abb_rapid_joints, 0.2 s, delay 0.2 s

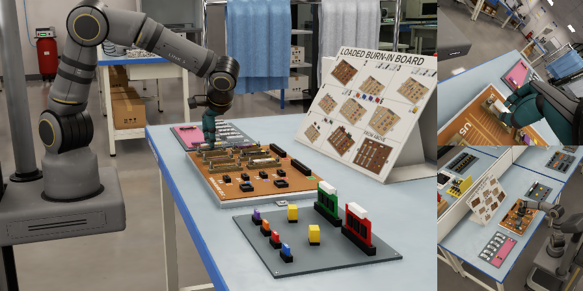R joints 54 17 43 107 27 70 -113, 410 2 850, 0 0 -100, 1 100 0, 11, tips 13 27 104, 18 50 105, 3 51 105. Torso joints 395. Base. Camera 119 -1230 1185, 24 94 -26, 97 -25 -3
MoveAbsJ [54.1,16.8,42.7,107.3,26.7,70.5,-112.7], vmax, fine, tool0;
g_MoveTo 10.5;
Set_thumb [13.1,27.5,104.3];
Set_index [17.6,50.3,105.4];
Set_middle [2.9,50.9,104.7];
Set_torso [395.2];
Set_base [0.0,0.0,0.0];

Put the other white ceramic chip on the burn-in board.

MoveAbsJ [53.4,17.7,42.4,107.5,25.7,69.6,-112.1], vmax, fine, tool0;
g_MoveTo 0.0;
Set_thumb [14.8,42.8,99.0];
Set_index [16.8,38.8,101.4];
Set_middle [3.3,46.7,102.8];
